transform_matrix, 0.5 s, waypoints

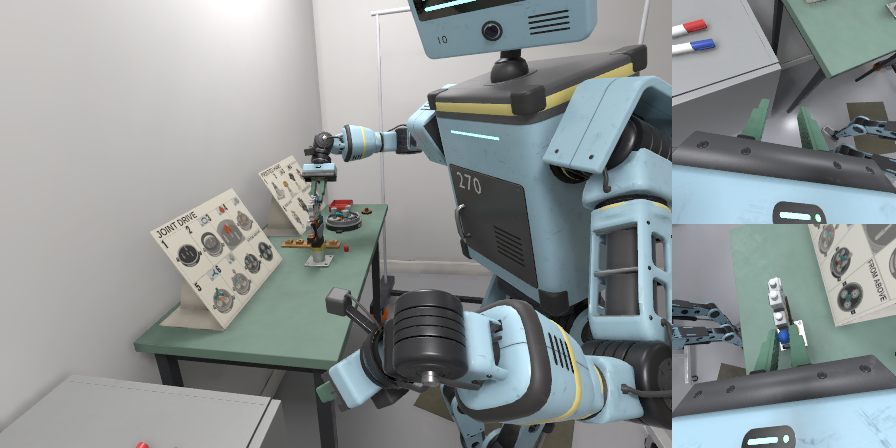R 375 -504 1015, 29 57 -77, 89 -46 0, 16. L 517 300 973, 32 -63 -71, -89 -45 0, 41. Base. Camera 604 722 1354, -22 -92 -33, -97 25 -7
right matrix: 0.356 0.887 0.294 0.375 0.679 -0.462 0.571 -0.504 0.642 -0.004 -0.767 1.015; gripper: 0.016
left matrix: 0.324 -0.892 0.316 0.517 -0.633 -0.453 -0.628 0.300 0.703 0.003 -0.711 0.973; gripper: 0.041
base: 0.000 0.000 0.000

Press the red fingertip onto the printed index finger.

right matrix: 0.356 0.887 0.294 0.375 0.679 -0.462 0.571 -0.504 0.642 -0.003 -0.767 1.016; gripper: 0.030
left matrix: 0.324 -0.892 0.317 0.517 -0.633 -0.453 -0.628 0.300 0.703 0.003 -0.711 0.973
